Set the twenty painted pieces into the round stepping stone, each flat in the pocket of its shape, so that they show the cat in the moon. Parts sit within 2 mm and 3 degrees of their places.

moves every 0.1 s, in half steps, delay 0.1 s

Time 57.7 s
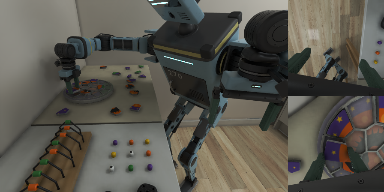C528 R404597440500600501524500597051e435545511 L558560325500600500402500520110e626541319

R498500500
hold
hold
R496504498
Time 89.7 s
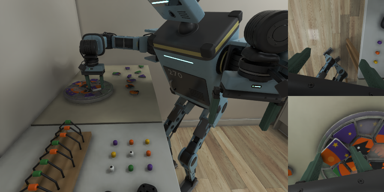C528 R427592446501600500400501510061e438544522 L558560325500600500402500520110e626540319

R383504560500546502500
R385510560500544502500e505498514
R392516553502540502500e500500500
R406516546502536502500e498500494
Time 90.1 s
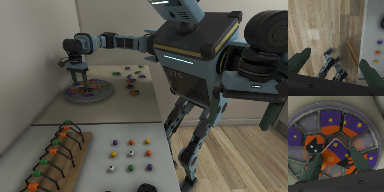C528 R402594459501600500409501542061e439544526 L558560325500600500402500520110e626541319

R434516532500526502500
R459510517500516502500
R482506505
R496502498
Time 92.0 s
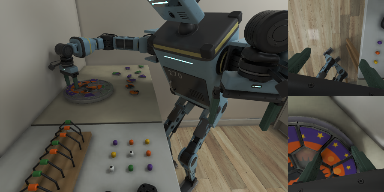C528 R391601463500600500416500554068e439546524 L558560325500600500402500520110e626541319

R502470502500500500491
R515466513500506500500
R531472530500514500500
R557478557500528500500
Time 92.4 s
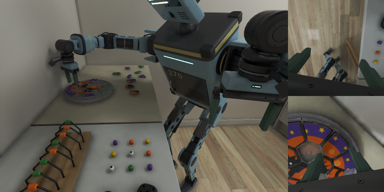C528 R395595467500600500419500558059e441544529 L558561325500600500402500520110e626541319

R583484583500540500500
R594490594500544500500
R596496596500544498500
R596500594500544498500
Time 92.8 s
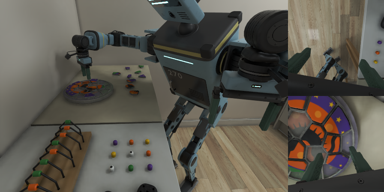C528 R414592486499600500441500581059e456544551 L558560325500600500402500520110e626541319

R596502594500546498500e606500587 Le500500502
R596502594500546498500e615502579
R596504594500544498500e626508572
R588506587500540498500 Le500500500
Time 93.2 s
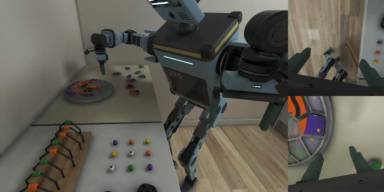C528 R434593508499600500472500596059e481544569 L558560325500600500402500520110e626540319

R576510574500536498500
R555508554500526498500
R531504532500516500500
R513504515
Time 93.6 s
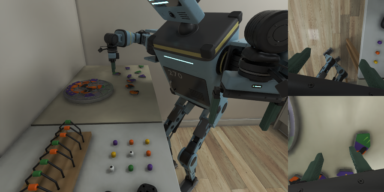C528 R446594520499600499492501600059e500545575 L558560325500600500402500520110e626541319

hold
hold
R500500500
hold
B499503496
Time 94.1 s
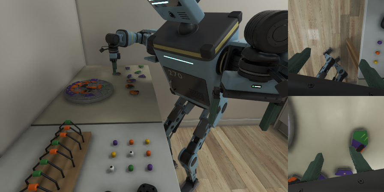C528 R447594521500600500492500600059e501545575 L558560325500600500402500520110e626541319

B498509490
B498516483
B497522477
B496527472
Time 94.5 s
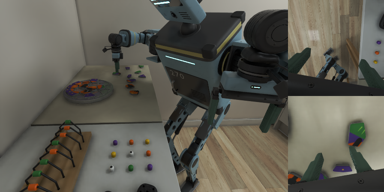C528 R455595522500600500497500600059e512545574 L556560322500600500403500525110e624541312

B495530469
B495533466
B495534464
B495534463
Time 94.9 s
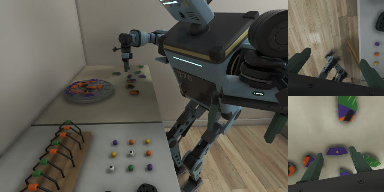C528 R473594525500600500507500600059e535545570 L553560315500600500406500535110e619541298

B495532465
B495529469
B496525473
B497520478
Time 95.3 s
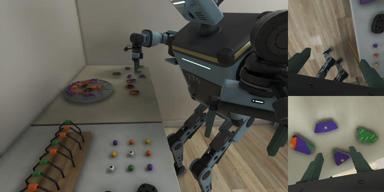C528 R490594525500600500517500599059e556545565 L549560309500600500410500544110e613541285

B498515484
B499509491
hold
hold
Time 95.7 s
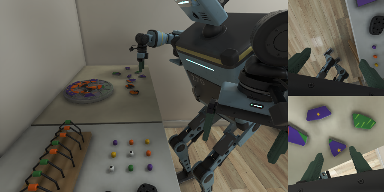C528 R496594525500600500520500598059e563545562 L548561306500600500412500547110e611541281

hold
hold
hold
R506520501
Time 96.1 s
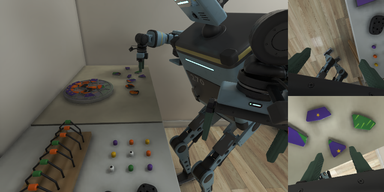C528 R495594525500600500520500598059e563545562 L548560307500600500412500547110e611541281

R512542503
R510550503
R506546503e510508499
R502532502
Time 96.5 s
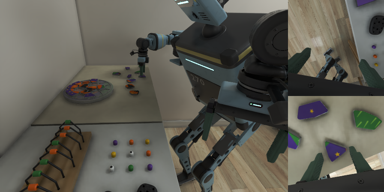C528 R497604526500600500520500598059e565545562 L548561307500600500412500547110e611541281

R500518500
hold
R500502500
R500500500500500500480
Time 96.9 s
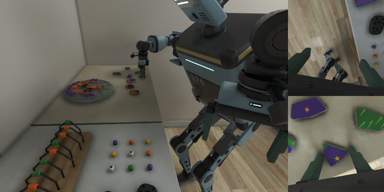C528 R497607525500600500520500598059e565546562 L548560307500600500412500547110e611541281

hold
hold
hold
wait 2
R500484500500500500490
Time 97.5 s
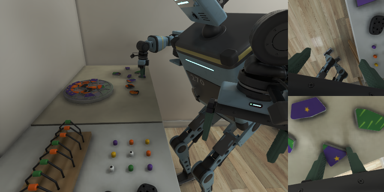C528 R497607525500600500520500598046e565546562 L548560307500600500412500547110e611541281

R498466500500498500500
R487452493500486500500
R473446484500468500500e462500505
R447454470500440500500e426504506
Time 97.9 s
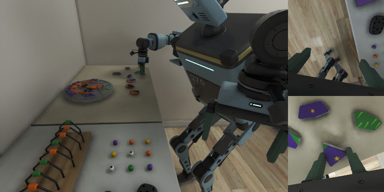C528 R495599524500600500512500599046e561545562 L548560307500600500412500547110e611541281

R426466458500414500500e394500501
R416482453500402500500e387496495
R416494453500400500500e391496487
R416498453500398500500e396496481
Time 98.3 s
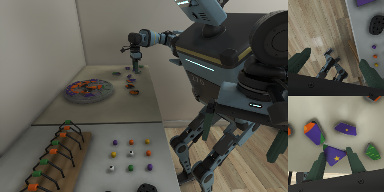C528 R479592515500600499450501586046e538544561 L547560307500600500412500547110e611541281

R416500453500398500500
R416500453498400502500
R418500453498400502500
R418500453500400502500
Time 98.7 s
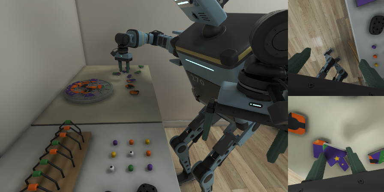C528 R461592504501600499404501527046e517544554 L547560307500600500412500547110e611541281

R416500453500398502500
R416504453500398500500e422496450
R418510455500400500500
R422514458500408502500
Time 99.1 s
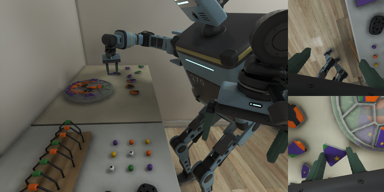C528 R443593493501600500412501452046e499543542 L547560307499600500412500547110e611541281

R435518463500420502500
R452516474498442502500
R471512486498466502500
R488506495500484500500
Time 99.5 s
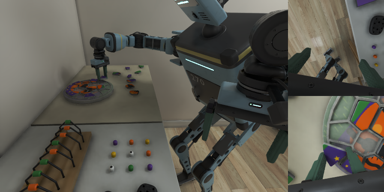C528 R430596486501600500448500414046e490545533 L547561307500600500412500547110e611541281

hold
hold
hold
hold
R498506498
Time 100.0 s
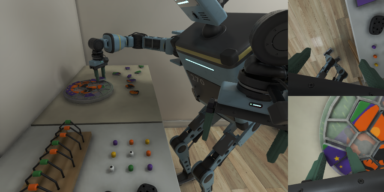C528 R429597486501600500452500412046e490545532 L548560307500600500412500547110e611541281

R496512496500498500500
R496516496
R498516498
R500512500
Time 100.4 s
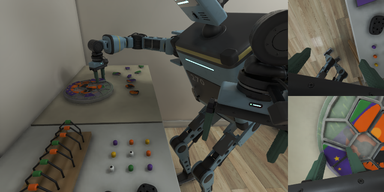C528 R428600485501600500453500412046e489546532 L548560307500600500412500547110e611541281

R500508500500500500510
R500504500500500500507
hold
hold
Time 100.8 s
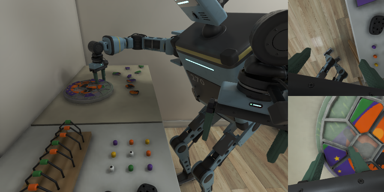C528 R428601485501600500453500412053e489546532 L548560307500600500412500547110e611541281

hold
hold
R500486500
R500470502500502500524
R505466516500512500500e509482511
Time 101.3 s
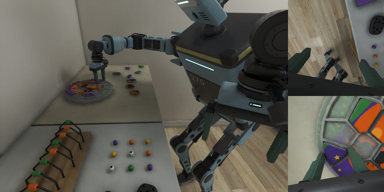C528 R428598485501600500452500412058e489545532 L548560307500600500412500547110e611541281

R513470533500526500500
R524476566500552500500
R532484594500574500500
R535492607500582500500
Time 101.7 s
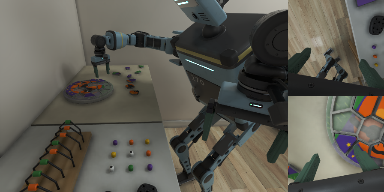C528 R433593499500600500423500436077e498543541 L548560307500600500412500547110e611541281

R537496607500582500500
R537504607502584500500
R537510605502582500500
R532516598500576500500
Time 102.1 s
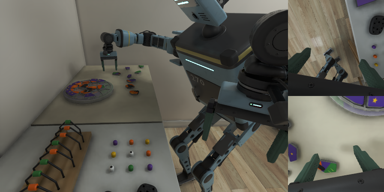C528 R441593523500600500400500494077e512544551 L548560307499600500412500547110e611541281

R529520584500566500500
R521518560500546500500
R513514537500528500500
R505506516502514500500
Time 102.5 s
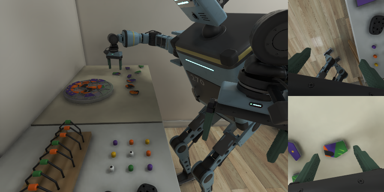C528 R445597537500600499405500531077e520544556 L548560307500600500412500547110e611541281

R500502504
hold
hold
R502516500500504500500
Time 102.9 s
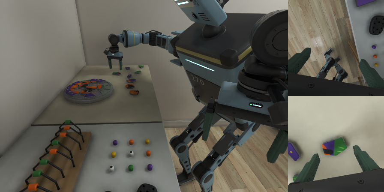C528 R445597537500600500406500533077e520544556 L548560307500600500412500547110e611541281

R506532499500508500500
R504538500
R502534500498502500500
R500524500
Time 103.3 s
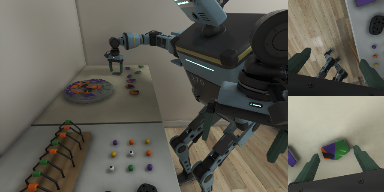C528 R446605537500600499407500536077e521544556 L548560307500600500412500547110e611541281

R500514500
hold
hold
R500500500502500500480
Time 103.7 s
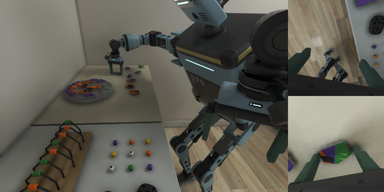C528 R446607537500600499407500536077e521544556 L548560307500600500412500547110e611541281

hold
hold
hold
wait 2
R500484500500500500490
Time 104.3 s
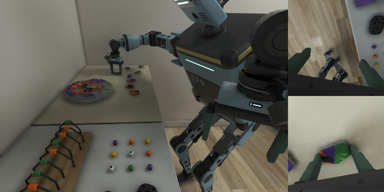C528 R446607537500600500407500536064e521544556 L548560307500600500412500547110e611541281

R500466498500504500500
R499452488500516500500
R496446474500530500500
R490454449500556500500
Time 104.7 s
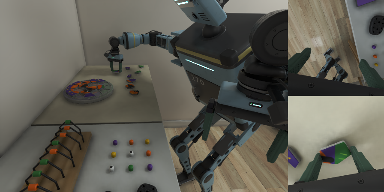C528 R446599535500600500410500544064e520544556 L548560307500600500412500547110e611541281

R486466429500578500500
R485480421500588500500
R485492421500592500500
R485498421500592500500
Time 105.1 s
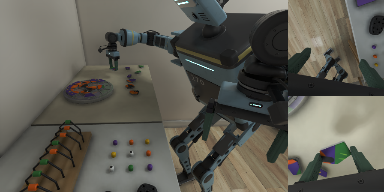C528 R443592520500600500450500587064e512544551 L548560307500600500412500547110e611541281

R485500423500592500500e458498477
R485500423498592500500e460494473 Le504496498
R485498421498590502500e457496471
R487502421500592500500e457498469
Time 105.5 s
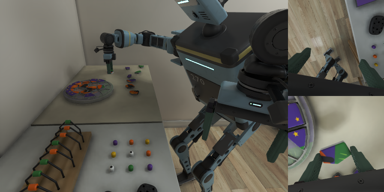C528 R441592503500600500518500598064e503543545 L548560307499600500412500547110e611541281

R485504421500594500500
R485508421500594500500
R486514425500588500500
R488518435500578502500
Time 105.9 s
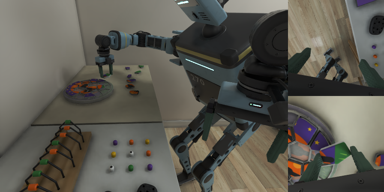C528 R438594485500600500577500564064e493544536 L548560307500600500412500547110e611541281

R492516454500556502500
R496510472500532500500e487496485
R499504488500514500500
hold
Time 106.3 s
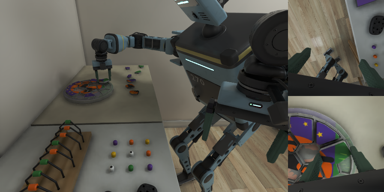C528 R436597476500600500594500533064e490544532 L548561307500600500412500547110e611541281

R500500500
hold
hold
R498506502
R498512502
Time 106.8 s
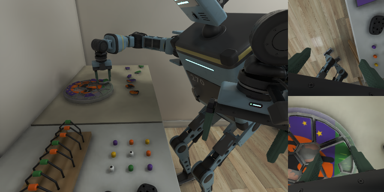C528 R436597476500600500595500532064e489544532 L548560307500600500412500547110e611541281

R500516502
R500516500
R500512500
R500508500500498500510
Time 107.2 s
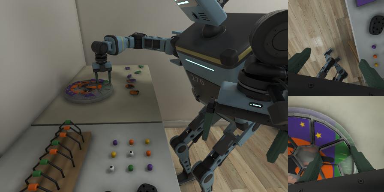C528 R436600476500600500595500532064e490545532 L548560307500600500412500547110e611541281

R500504500500498500507
R500500500500500500500
hold
hold
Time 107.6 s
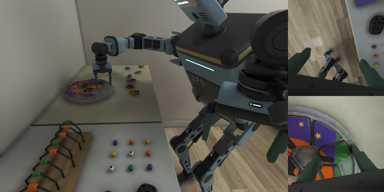C528 R436601476500600500595500533071e490545532 L548560307500600500412500547110e611541281

hold
R500486500
R500472504
R507468517500492500500
R519470537500482500500
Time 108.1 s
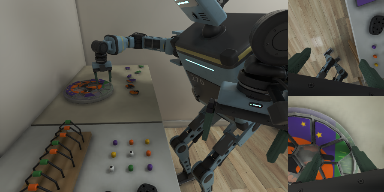C528 R436597477500600500594500534071e491544533 L548560307500600500412500547110e611541281

R538476569500466500500
R555484600500450500500
R562492613498442498500
R564496613500442498500
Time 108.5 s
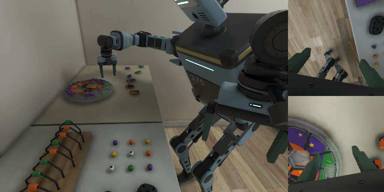C528 R445592495499600500580501560071e506544548 L548560307500600500412500547110e611541281

R562498611500444500500
R562500611500442500500
R562500613500442498500e600506540
R562500613500442498500
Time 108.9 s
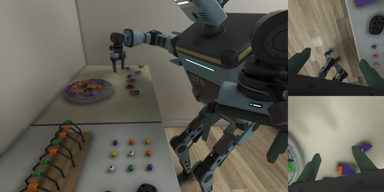C528 R459592520499600500547501588071e529544559 L548560307500600500412500547110e611541281

R560500613500442500500
R562500613502442500500
R562500613502442498500e585506509
R562500613500442498500e577508504
